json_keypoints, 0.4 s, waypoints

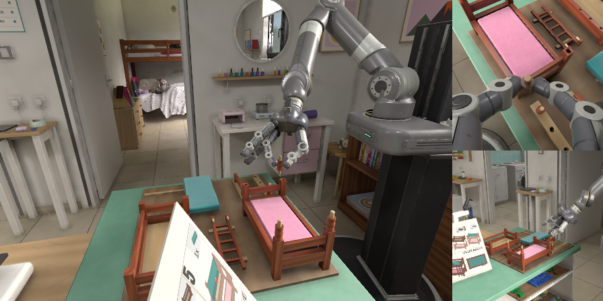R 475 201 157, 31 67 -67, 91 -42 0, 10, tips 0 -18 175, 30 99 175, 0 15 178, -30 103 173. Base. Camera 639 842 438, -1 -93 -36, -100 2 -2
{"arm": {"points": [437.7, 120.8, 237.9, 461.4, 207.6, 157.2, 488.4, 195.0, 157.0], "thumb": [0.0, -18.0, 175.4], "index": [30.3, 99.1, 175.0], "middle": [0.0, 15.0, 177.5], "ring": [-30.3, 103.5, 173.0]}, "base": [0.0, 0.0, 0.000]}

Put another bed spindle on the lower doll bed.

{"arm": {"points": [433.7, 138.7, 240.6, 458.4, 225.0, 160.3, 476.9, 217.4, 160.3], "thumb": [0.0, -7.6, 171.0], "index": [30.3, 98.9, 175.1], "middle": [0.0, -2.6, 170.0], "ring": [-30.3, 99.2, 174.9]}}
